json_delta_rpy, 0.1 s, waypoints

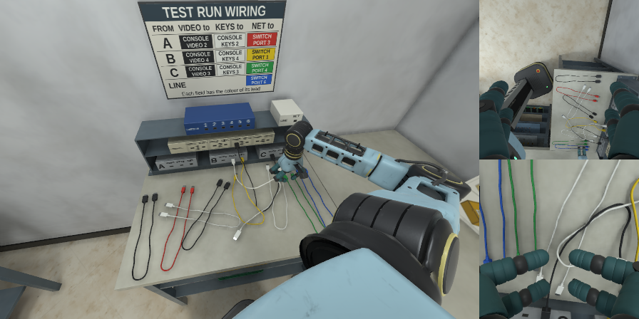R 349 -467 103, 2 -3 -100, 34 94 -3, 18, tips 19 -17 109, 19 17 109, -19 17 109, -19 -17 109. L 500 276 574, 0 0 -100, 91 -43 0, 112, tips 19 66 131, 19 -66 131, -19 -66 131, -19 66 131. Base. Head -38 45. Camera 117 -52 647, 56 -44 -71, -62 -79 0

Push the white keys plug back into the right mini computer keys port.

{"right": {"position": {"x": -40.4, "y": -34.6, "z": 4.2}, "rotation": {"roll": 3.1, "pitch": 4.9, "yaw": -5.1}, "thumb": {"thumb_x": 0.0, "thumb_y": 0.5, "thumb_z": -0.1}, "index": {"index_x": 0.0, "index_y": -0.5, "index_z": -0.1}, "middle": {"middle_x": 0.0, "middle_y": -0.4, "middle_z": -0.1}, "ring": {"ring_x": 0.0, "ring_y": 0.5, "ring_z": -0.1}}, "left": {"position": {"x": -0.2, "y": 0.9, "z": -0.2}, "rotation": {"roll": 0.0, "pitch": 0.0, "yaw": -0.4}}, "base": {"forward": -0.2, "left": 0.1, "turn_left": 0.0}, "head": {"pan": 0.6, "tilt": 0.0}}
